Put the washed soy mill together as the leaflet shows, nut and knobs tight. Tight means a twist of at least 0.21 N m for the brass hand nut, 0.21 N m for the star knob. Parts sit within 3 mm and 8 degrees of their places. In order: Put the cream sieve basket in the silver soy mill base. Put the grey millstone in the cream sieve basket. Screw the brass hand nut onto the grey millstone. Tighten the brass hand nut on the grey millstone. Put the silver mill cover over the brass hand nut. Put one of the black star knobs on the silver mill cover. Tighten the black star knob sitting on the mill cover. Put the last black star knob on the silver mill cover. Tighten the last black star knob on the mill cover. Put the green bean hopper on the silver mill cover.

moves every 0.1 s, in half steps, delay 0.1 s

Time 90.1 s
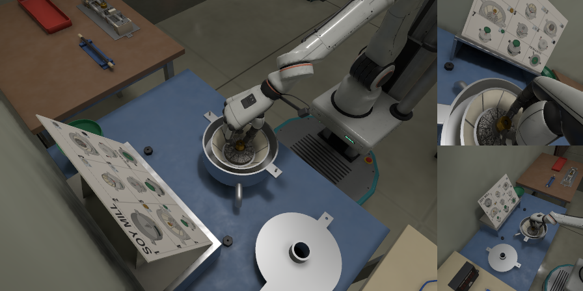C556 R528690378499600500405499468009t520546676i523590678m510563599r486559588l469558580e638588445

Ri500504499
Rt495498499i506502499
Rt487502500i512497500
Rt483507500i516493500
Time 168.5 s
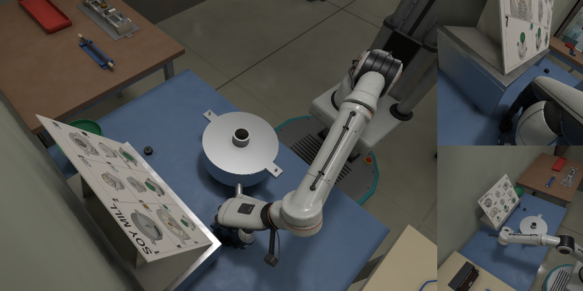C556 R520717308491598485413499550016t521539677i521593679m509561605r486558594l469556585e609626390

Rt502517495i503483494m500500496r500500496l501500496
Rt502522493i504477492m500500495
Rt502519494i503483494m500500495r500500496l501501496
Rt502520494i503482494m500500495r500500496l501501496
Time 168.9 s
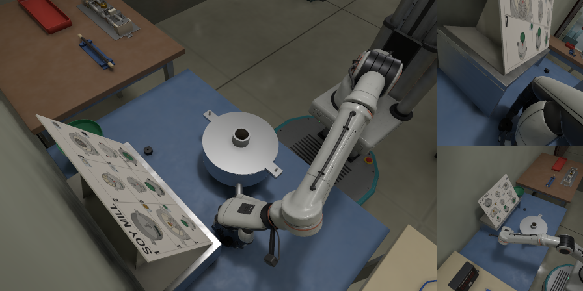C556 R520717308491598485413499550011t521542677i522588678m509562602r486557590l470556582e609626390

Rm500500496r500500496
Rt502520494i502480493m500500496r499501496l500501497
Rt503521494i503479493m500500496r499501496l500501497
R502486504m500500496r499501496l500501497
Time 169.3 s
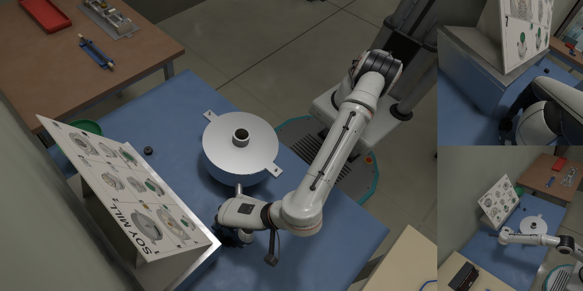C556 R520717308491598485413499550011t521543676i522588678m509562596r486557586l470557577e609626390

R507466509500498500500m500500496r500501496l500501497
R519442521500494500500t502515496i502486496m500500496r500501497l500501497
R536428536500490500500t501513496i501487496m500501497r500502497
R547418545500488500500t501515496i501486496m500502498
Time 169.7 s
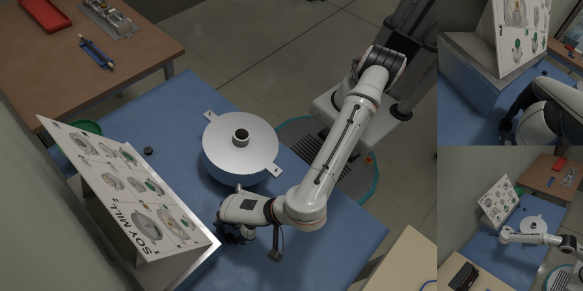C556 R521711310491598485412499548011t521543676i522588678m509562591r486559581l469559574e611621393

R549418547500486500500t502517495i502483495r499502499
R549420547502486498500t502521494i503480494
R549418549502486498500t503523493i504478492
R549422553500484498500t503526492i504475491
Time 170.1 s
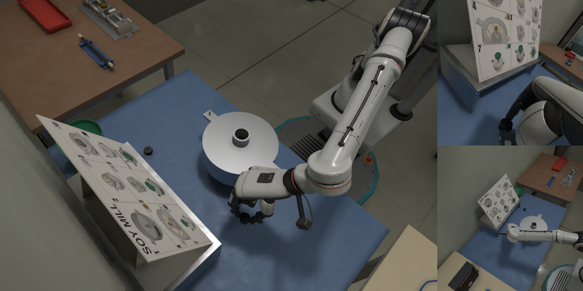C556 R531693319492598484408499539012t521543676i522588678m509564589r485560580l469559572e621604407

R548430561500482498500t503525492i504476491
R547446573502484498500t503526492i504476491
R551464583502486498500
R549480585502488498500
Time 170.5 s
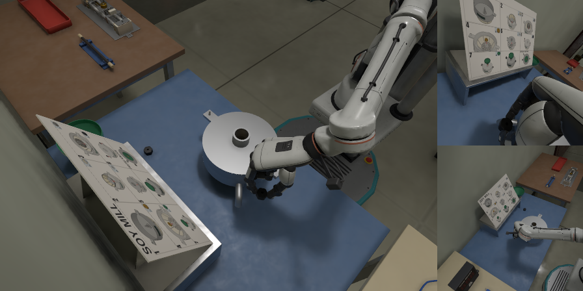C556 R542679332494598483404499527012t521543676i522588678m509564589r485560580l469559572e632593425

R545486579502492498500t503527491i504475491
R536490562500494498500
R523492542
R513496523502498498500
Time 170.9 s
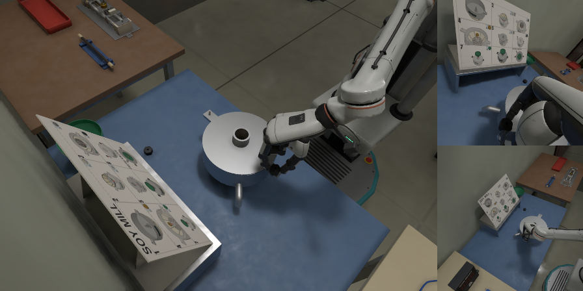C556 R551676349495598482402499520011t521543676i522588678m509564589r485560580l469559572e642588442

R505498508
Rt502521494i503481494m500500499r500501499
Rt502513497i502488497l500501499
Rt502512497i502489497
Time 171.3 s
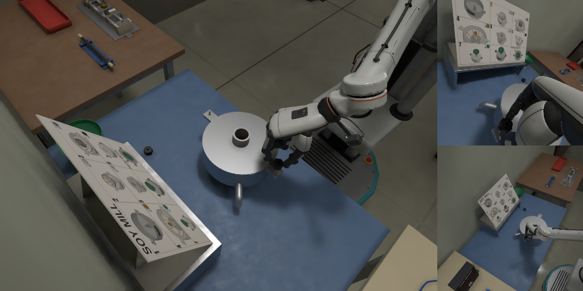C556 R553675352496598483402499519012t521543676i522588678m509564589r485561580l469559572e644587445

R500502502
R500506502t501512497
R502508504
R502510504
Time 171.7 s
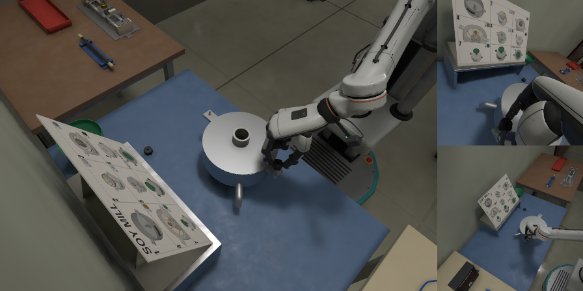C556 R553676352496598483402500519012t522543676i522589678m509564588r486561579l468560572e644587444

R502508502
R500508502
R500508502
R500510502
